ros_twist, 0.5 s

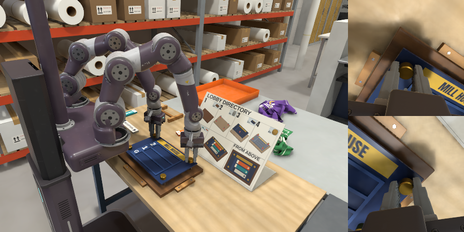R 338 -332 74, 0 -1 -100, 77 -64 0, 24. L 336 -75 71, 0 -1 -100, 39 -92 1, 24. Base. Camera -257 -897 714, 58 67 -47, 76 -65 2

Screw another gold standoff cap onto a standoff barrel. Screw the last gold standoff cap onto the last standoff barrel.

right_twist: {linear: {x: 0.001, y: 0.000, z: -0.002}, angular: {x: 0.00, y: 0.00, z: 0.00}}
right_gripper: {position: 0.000}
left_twist: {linear: {x: -0.002, y: 0.000, z: -0.005}, angular: {x: 0.00, y: 0.00, z: 0.00}}
left_gripper: {position: 0.001}
cmd_vel: {linear: {x: 0.000, y: 0.000}, angular: {z: 0.000}}
